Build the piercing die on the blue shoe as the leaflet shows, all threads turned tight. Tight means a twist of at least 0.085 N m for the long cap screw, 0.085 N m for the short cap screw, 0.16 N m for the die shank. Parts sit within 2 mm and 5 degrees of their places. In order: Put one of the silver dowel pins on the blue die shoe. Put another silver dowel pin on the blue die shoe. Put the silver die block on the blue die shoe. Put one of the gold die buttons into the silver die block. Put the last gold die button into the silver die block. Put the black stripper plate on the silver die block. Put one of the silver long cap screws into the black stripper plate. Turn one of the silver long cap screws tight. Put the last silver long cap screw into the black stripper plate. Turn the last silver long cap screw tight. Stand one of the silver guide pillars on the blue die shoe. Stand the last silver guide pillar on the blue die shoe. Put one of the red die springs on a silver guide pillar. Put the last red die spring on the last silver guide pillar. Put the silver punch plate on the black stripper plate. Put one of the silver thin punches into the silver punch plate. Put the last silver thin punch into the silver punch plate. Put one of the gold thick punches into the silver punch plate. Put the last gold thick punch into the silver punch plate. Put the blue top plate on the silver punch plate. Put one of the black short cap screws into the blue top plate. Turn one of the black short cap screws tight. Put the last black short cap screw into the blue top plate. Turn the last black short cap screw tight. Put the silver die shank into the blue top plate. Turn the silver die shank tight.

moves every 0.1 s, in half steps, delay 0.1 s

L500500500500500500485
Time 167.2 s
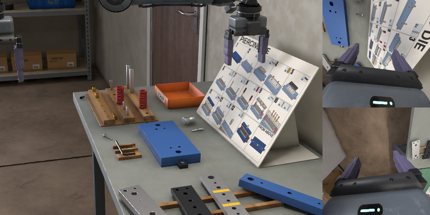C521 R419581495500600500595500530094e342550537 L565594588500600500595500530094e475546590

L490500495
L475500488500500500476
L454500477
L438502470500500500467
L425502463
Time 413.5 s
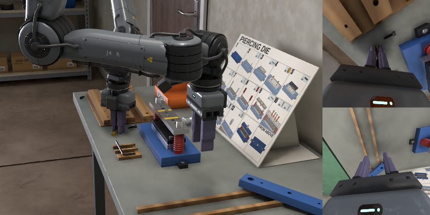C521 R529616497500600500470500595040e447557498 L474652594500600500591500459009e467530650

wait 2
L500482500
L500464500499498501500
L502454496491492502500
R499498501500500500495 L502452487481484506500
R489496515500496500500 L501458475466470510500
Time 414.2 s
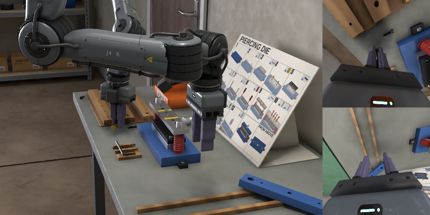C521 R529616497500600500470500595040e447557498 L474644593498600495593500463009e466525657

R480494535500492500492 L504466463451458512500
R466492555500490500500e473496509 L506468459443454512500
R453488570500486500496e466494510 L509468459440454506500
R445486585500482500500 L512466459439452499500
R441484595500480500500 L515464460439452493500
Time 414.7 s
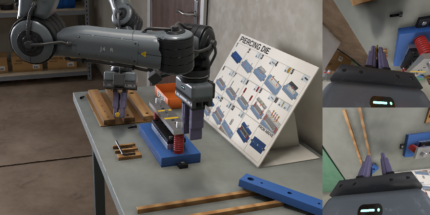C521 R521614510500600499461501592028e439556499 L476634583501586449600500502009e448524670

R438482598501480501500e465494483 L517462463441452489500
R438482598501480501500e474496483 L518460467443452482500
R438484598500480500500e486498491 L518460470444450478500
R438484598500480500500e496500501 L518460472447452475500
R439482599501480501500e502500509 L518464475455456471500
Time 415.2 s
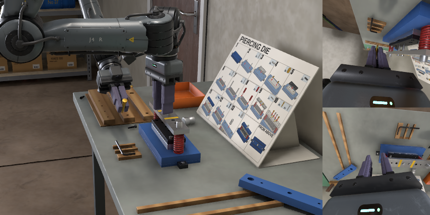C521 R505609535500600499445501584028e434555496 L480625574536551422591500542009e430530670

R439482599501480501500e506500516 L514466479462460470500
R442484591501480501500e510500520 L509472486469466475500
R448486583501482501500e515502516 L507478490475472479500
R459488570500486500500e518504508 L506486492485480484500
R466490555500490500500 L502492493491488490500
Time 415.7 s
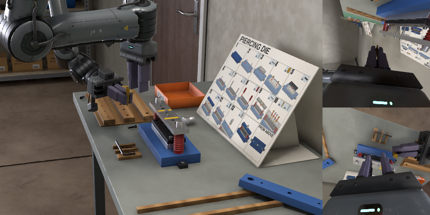C521 R489605561500600500431500572028e436556499 L484616570569512429572500569009e415542657

R476492539501492501500 L502494496495494494500
R483494526501494501500
R492498512
hold
hold
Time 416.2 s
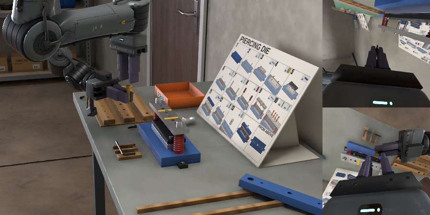C521 R484603570500600499426500567028e439556501 L484615569573506432568500574009e413545653

hold
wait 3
R499512499
R496522498
R497522497
R499516499
